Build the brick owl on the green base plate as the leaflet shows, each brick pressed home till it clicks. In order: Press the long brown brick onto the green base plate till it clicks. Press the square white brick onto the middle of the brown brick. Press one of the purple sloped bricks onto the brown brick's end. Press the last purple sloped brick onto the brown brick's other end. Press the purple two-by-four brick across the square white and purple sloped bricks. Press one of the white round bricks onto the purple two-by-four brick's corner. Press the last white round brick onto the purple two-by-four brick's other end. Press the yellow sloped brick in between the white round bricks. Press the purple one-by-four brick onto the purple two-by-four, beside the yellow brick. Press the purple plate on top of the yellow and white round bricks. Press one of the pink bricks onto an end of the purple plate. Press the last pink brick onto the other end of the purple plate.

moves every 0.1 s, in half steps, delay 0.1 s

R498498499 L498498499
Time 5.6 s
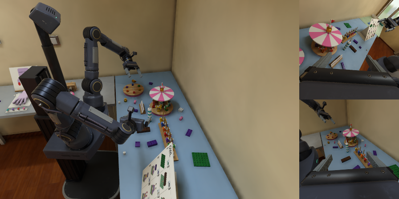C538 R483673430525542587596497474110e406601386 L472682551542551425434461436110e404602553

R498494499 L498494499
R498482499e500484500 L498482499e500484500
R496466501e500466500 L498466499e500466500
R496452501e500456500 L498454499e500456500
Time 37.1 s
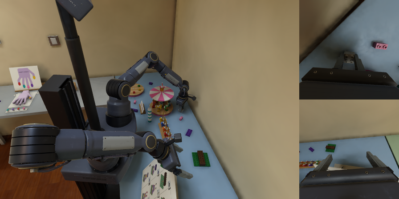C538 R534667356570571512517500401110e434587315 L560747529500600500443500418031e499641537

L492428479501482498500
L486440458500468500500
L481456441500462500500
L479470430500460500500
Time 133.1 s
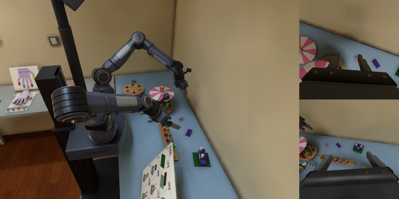C538 R527667418564571529542500409110e441587352 L560701527531594514541500409056e479612551

L486532610497492505500
L485532612497492505500
L484532609497494505500
L483530608497494505500
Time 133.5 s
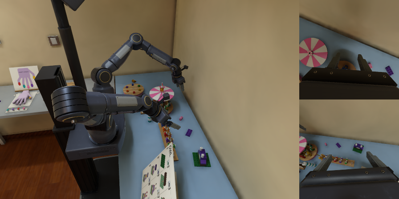C538 R527667418564571529542500409110e441587352 L557708551527595514546500411056e474617561

L479530610497494505500
L471528608498492506500
L465528606498492506500
L459524604498494506500
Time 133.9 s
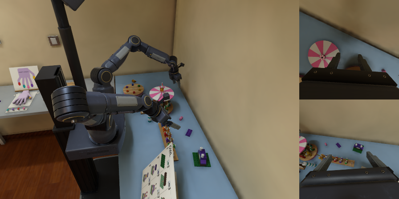C538 R527667418564571529542500409110e441587352 L552714574522597513550500414056e469624568

L450522599497494505500
L441520595497492505500
L433518593496492507500
L427516584496494507500
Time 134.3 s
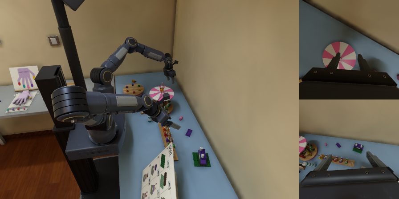C538 R527667418564571529542500409110e441587352 L542719595517598511555500416056e462630575

L421514582497494505500
L414510575497494505500
L406506572497492505500
L403504561497492505500
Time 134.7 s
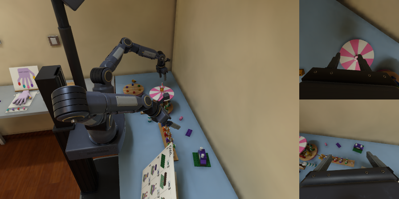C538 R527667418564571529542500409110e441587352 L524723612512599509558500419056e452632581

L402502556497492505500
L398500551497494505500
L395500549497494505500
L394500546496494507500
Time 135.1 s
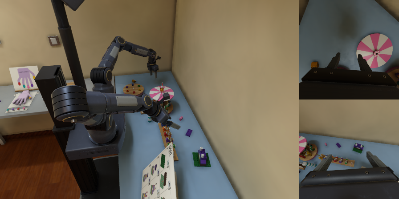C538 R527667418564571529542500409110e441587352 L504723624508599507562500422056e439631585

L393502545494492506500
L393504548495492504500
L393508548497492505500
L395514544496494507500
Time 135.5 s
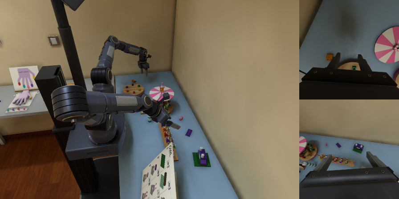C538 R527666418564571529542500409110e441587352 L481724634505600504567500425056e427630586

L400522540496494507500
L416534534497494505500
L433546526498494503500
L465550513
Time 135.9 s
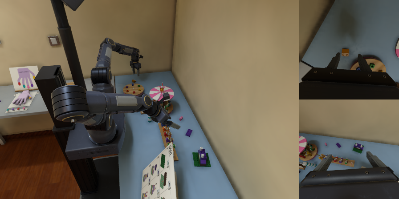C538 R527666418564571529542500409110e441587353 L463730642501600501570500428056e419635588

L486546503499500502500
L498526499
hold
L500498500
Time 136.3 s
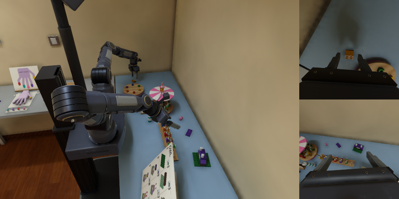C538 R527666418564571529542500409110e441587353 L460738644500600500570500429056e418642589

L499498497
hold
hold
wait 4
L499496497
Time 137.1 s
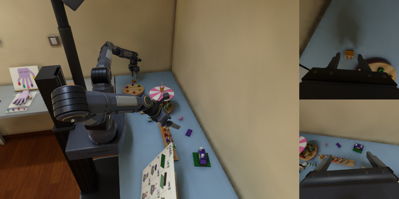C538 R527666418564571529542500409110e441587353 L460738643500600500570500429056e418642589

hold
hold
L499498497
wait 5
L501514498
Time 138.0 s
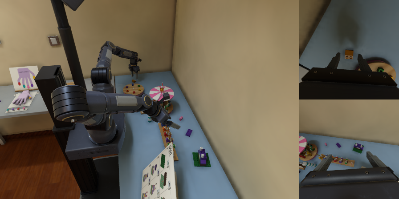C538 R527666418564571529542500409110e441587353 L460738643500600500570500429056e418642589

L501532498
L501540498501500498500
L499536497
L498528499
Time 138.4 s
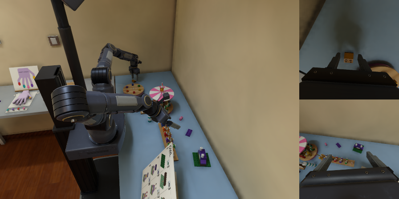C538 R527666418564571529542500409110e441587353 L460745643500600500570500429056e419646589

L498520499
hold
L499502497
hold
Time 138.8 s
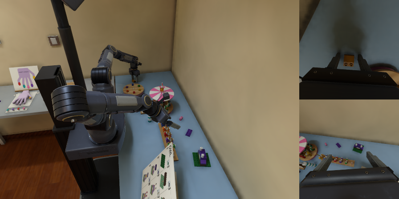C538 R527666418564571529542500409110e441587353 L460749643500600500570500429056e420649589

L499498497500500500460
L499496497500500500460
L498496499500500500460
L498498499
L499498497500500500460
hold
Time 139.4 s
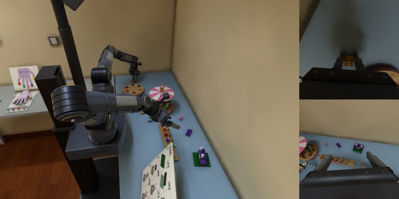C538 R527666418564571529542500409110e441587353 L460749643500600500570500429031e420649589

hold
hold
L500470500
L501442498500502500500
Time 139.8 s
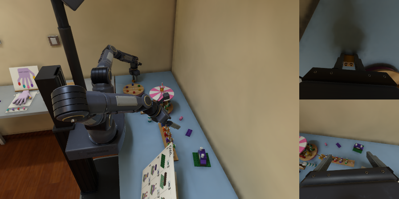C538 R527666418564571529542500409110e441587353 L460748643500600500570500429031e420649589

L515426488500514500500
L530428476500528500500
L542432468500536500500
L548436462500538500500
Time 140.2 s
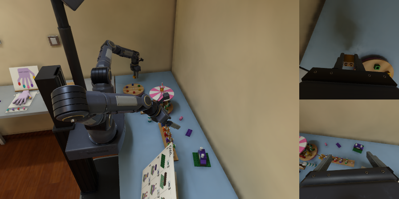C538 R527666418564571529542500409110e441587353 L464734640500600500560500420031e419639588

L552440460498538499500
L552442460498538499500
L550446463500534500500
L547448464500532500500
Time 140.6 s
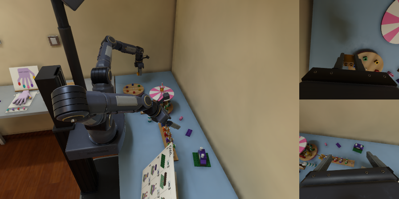C538 R527666418564571529542500409110e441587353 L475722633500600500537500407031e421631587

L539456468500528500500
L529468478500522500500
L516480486500512500500
hold
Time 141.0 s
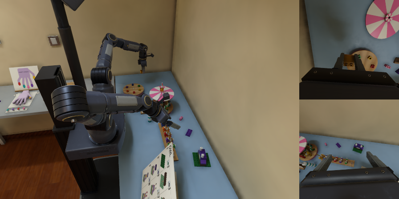C538 R527666418564571529542500409110e441587353 L483714627500600500519500402031e424625585

hold
hold
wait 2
B499494500
B498484500
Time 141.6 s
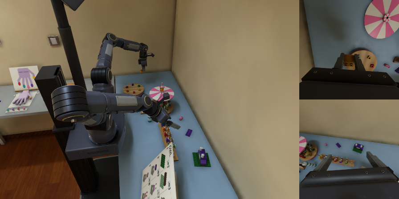C538 R527666418564571529542500409110e441587353 L483714627500600500519500402031e424625585

B496471501
B494459501
B492450501
L498498499 B491443501
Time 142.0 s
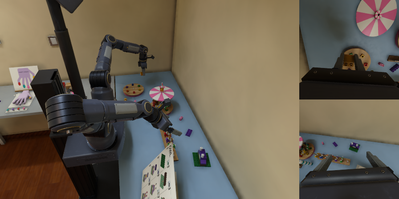C538 R528667405564571529542500409110e441587341 L483714614500600500519500402031e424624574

B491438501
B490434501
B490432501
B490433501
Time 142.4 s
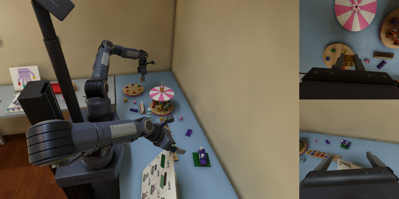C538 R528667379564571530542500409110e442587316 L483714587500600500519500402031e425625548

B491437501
B491442501
B492451501
B494459501
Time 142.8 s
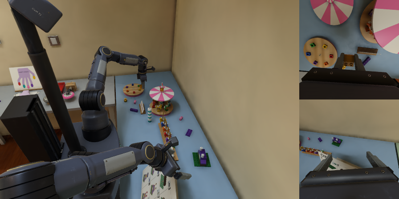C538 R529667353564571530542500409110e443587289 L484714561500600500519500402031e425625522

B496470501
B497482500
hold
hold
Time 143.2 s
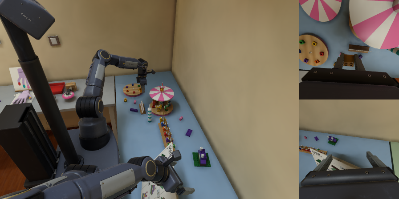C538 R529667341564571530542500409110e444587276 L484714550500600500520500402031e425625508

hold
hold
hold
hold
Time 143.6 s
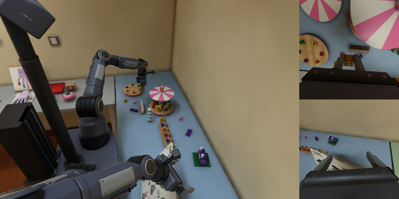C538 R529666342564571530542500409110e444587276 L484714551500600500520500402031e425625508

hold
L501470496500516500500
L504442491500530500500
L509428479500538500500
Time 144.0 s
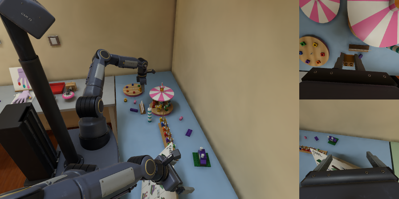C538 R529666342564571530542500409110e444587276 L484710550500600500512500401031e425624508

L516434468500540500500
L525446454500542500500
L532460444500540500500
L536478438500540500500
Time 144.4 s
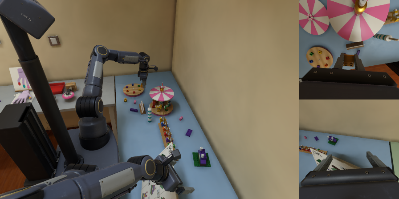C538 R529666342564571530542500409110e444587276 L488698543500600500483500401031e424617505

L538488434498540499500
L538496434498540499500
L537496436500540500500
L538498434500540500500
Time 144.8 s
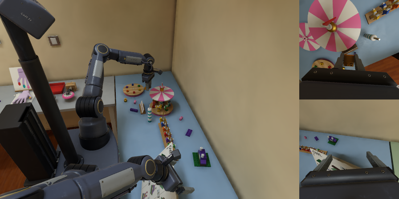C538 R529666342564571530542500409110e444587276 L497696530500600500456500410031e426614503

L538498434500540500500
L538498434500540500500
L540498433500540500500
L538498434498540499500
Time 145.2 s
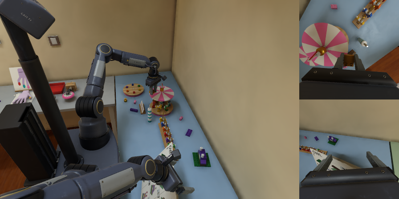C538 R529667342564571530542500409110e444587276 L505696516500600500432500427031e431613502

L538498434498540499500
L537498436500540500500
L538498434500540500500
L538498434500540500500
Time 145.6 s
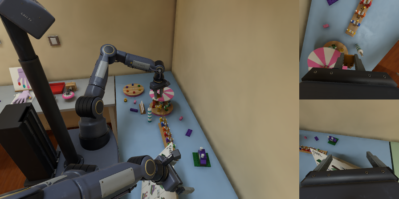C538 R529666342564571530542500409110e444587276 L513696503500600500413500450031e437614502

L537498436500538500500
L537498436500538500500
L538498434500540500500e544520495
L540498433498542499500
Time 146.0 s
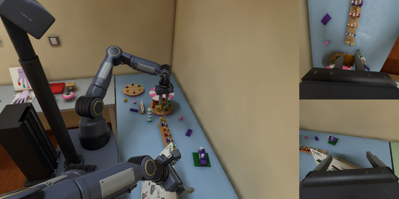C538 R529667342564571530542500409110e444587276 L522696489500600500403499476031e446616501

L540498435498542499500
L537498436501540498500
L536498438501536498500
L521498461500522500500
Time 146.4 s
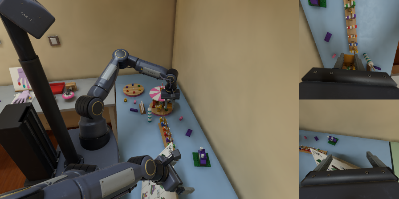C538 R529667342564571530542500409110e444587276 L530696476500600500400500507031e456620499

L506500487
L498500499
hold
hold
hold
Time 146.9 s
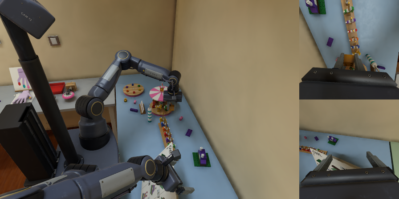C538 R529667342564571530542500409110e444587276 L532696472500600500401500513031e460621497

L497498501
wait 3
L515500474500518500500
L531500449500534500500
L540498433501542498500
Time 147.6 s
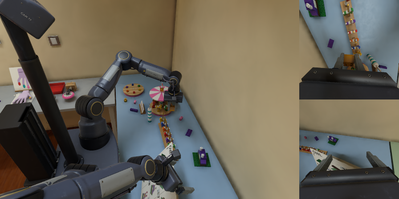C538 R529666342564571530542500409110e444587276 L534696469500600499402500521031e461622497

L538498434501540498500
L540498433500540500500
L539498437500538500500
L538498434498540499500
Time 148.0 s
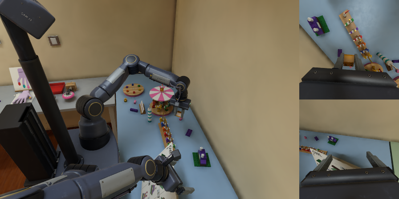C538 R529667342564571530542500409110e444587276 L543696456499600500412500548031e472625490

L537500436498540499500
L537500436501540498500
L538498434501542498500
L538498434500542500500
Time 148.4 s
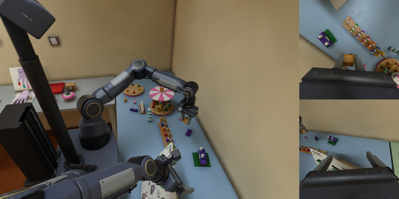C538 R529667342564571530542500409110e444587276 L551696442500600500430500572031e482629482

L536500438500538500500
L537506436501538498500
L536512438501540498500
L533526445498540499500
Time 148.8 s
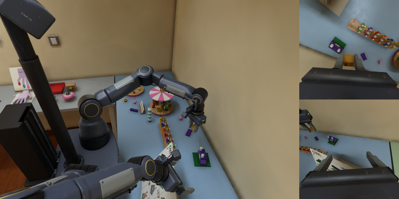C538 R529667342564571530542500409110e444587276 L560697429500600500453500589031e492632471

L529542452498542499500
L521556464500540500500
L515566474500540500500
L508570484498540499500
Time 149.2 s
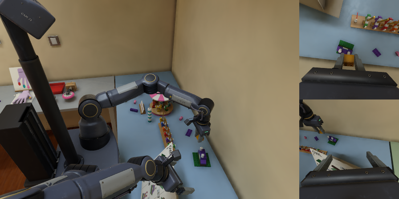C538 R529667342564571530542500409110e444587276 L565707419499600500482500598031e499639461

L504572493499538497500
L499562497501524498500
L497552501
L497536501500502500500
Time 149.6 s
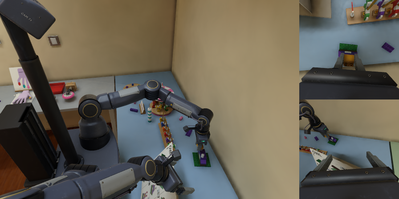C538 R529667342564571530542500409110e444587276 L567721417500600500504500600031e501647458

L499520502
L499508502
L497502501
L497500501
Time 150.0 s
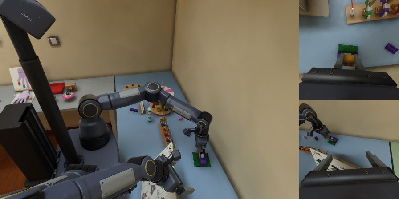C538 R529667342564571530542500409110e444587276 L567726418500600500504500600031e501651458

hold
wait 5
L498500496
L496502492
L494510494500502500500
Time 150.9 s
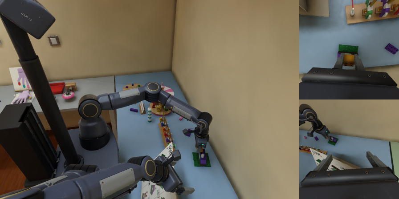C538 R529667342564571530542500409110e444587276 L566726417500600500504500600031e501651457

L497516498
L503516502
L509512501
L510508499
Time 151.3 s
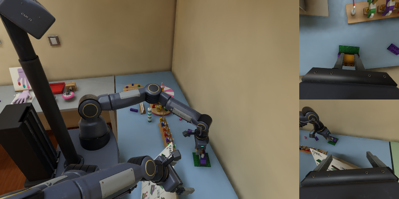C538 R529667342564571530542500409110e444587276 L567729417500600500505500600031e501652456

L509508501
L507506500
L504502501
L502500501
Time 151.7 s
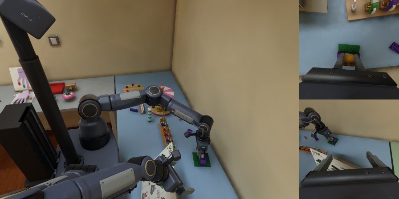C538 R529667342564571530542500409110e444587276 L569731416500600500505500600031e502654454

L499502502
L497504501
L497504501
L497504501
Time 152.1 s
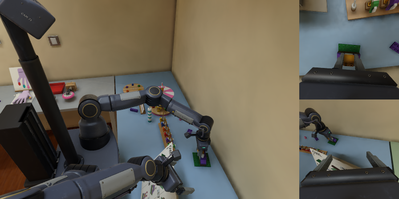C538 R529667342564571530542500409110e444587276 L569732417500600500505500600031e502655453

L497504501
L497508501
L497512501
hold
hold
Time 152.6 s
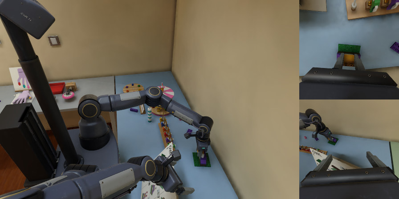C538 R529667342564571530542500409110e444587276 L569733417500600500505500600031e502655453

L497502501
L497500501500500500513
hold
hold
hold
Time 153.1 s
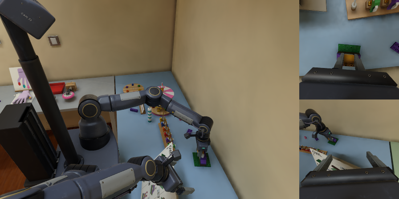C538 R529667342564571530542500409110e444587276 L569733417500600500505500600031e502655454

hold
hold
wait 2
L497468501500498500500
L497440501500494500500
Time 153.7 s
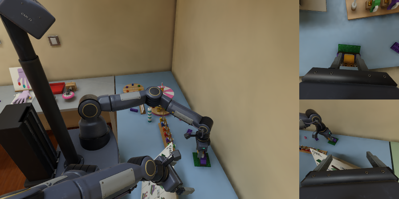C538 R529667342564571530542500409110e444587276 L569733417500600500505500600044e502655453

L497436501499480502500
L496450502499468504534
L495456504498462506500
L492458504498462506500
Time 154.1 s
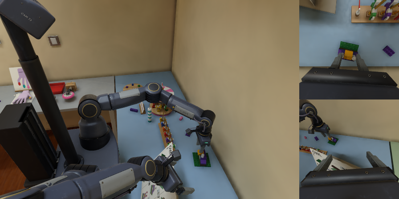C538 R529667342564571530542500409110e444587276 L569721417498600500489500599044e502649454

L491458506498460506500e498488503
L490460508499460504500
L488462511499460504500
L484462513497462505500
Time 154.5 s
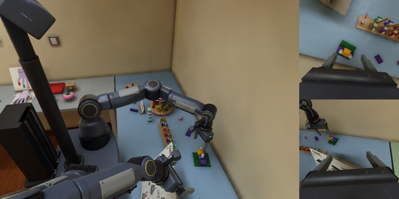C538 R529667342564571530542500409110e444587276 L567712418495600498461500592078e502646455

L483462515497460505500
L479466517497462505500
L478468519497462505500
L477470521496462502500
